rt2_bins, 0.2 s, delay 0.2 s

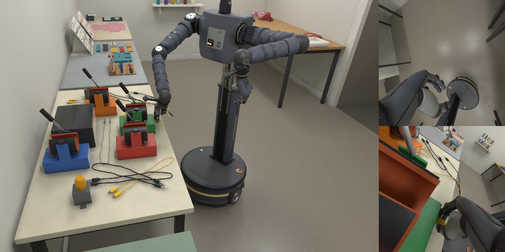R 507 -97 844, 12 -2 -99, -60 -80 -6, 12, tips 13 34 124, 23 61 125, 6 62 124, -10 43 56, -22 42 51. L 439 372 1133, -23 -63 -74, 14 -77 62, 30, tips 15 -24 124, 23 -69 125, 6 -69 125, -10 -40 66, -21 -39 60. Base. Camera 1503 1019 1711, -65 -56 -52, -67 74 4

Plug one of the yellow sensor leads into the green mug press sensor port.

0 128 128 128 128 128 128 255 127 129 127 128 128 128 128 128 128 128 128 128 128 128 128 128 128 128 128 128 128 177 128 128 128 128 128 128 128 128 128 128 128 128 128 128 128 128 128 128
